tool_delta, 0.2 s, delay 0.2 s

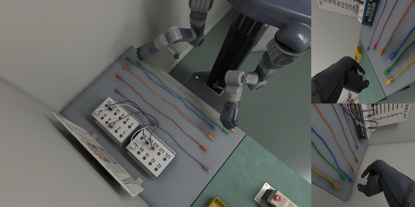R -122 970 636, -48 76 44, -70 -3 -72, 9, tips 15 30 125, 15 64 125, 6 44 74, -10 40 66, -21 39 59. L 323 971 229, 47 76 -45, 65 5 76, 9, tips 16 -30 124, 15 -64 126, 6 -44 74, -10 -40 66, -21 -39 59. Base. Camera 1082, -4 94 34, 100 5 0

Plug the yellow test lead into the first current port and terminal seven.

R531472552501488496500t500500500i500500500m500500500r500500500l499500501 L528524553498488506499t500500500i500500500m500500499l500500500 B500500500
